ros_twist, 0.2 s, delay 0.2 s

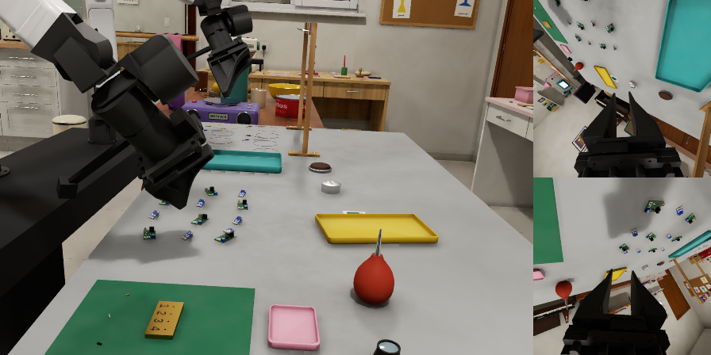R 363 -166 106, 44 57 -69, -42 81 41, 32. L 352 323 197, 49 -54 -69, 6 81 -59, 22. Camera 538 -830 353, -6 95 -30, 100 8 5

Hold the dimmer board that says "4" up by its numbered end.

right_twist: {linear: {x: 0.052, y: 0.097, z: -0.111}, angular: {x: -0.39, y: -0.50, z: 0.80}}
right_gripper: {position: 0.032}
left_twist: {linear: {x: 0.084, y: -0.157, z: -0.023}, angular: {x: 0.23, y: -0.38, z: -0.91}}
left_gripper: {position: 0.022}
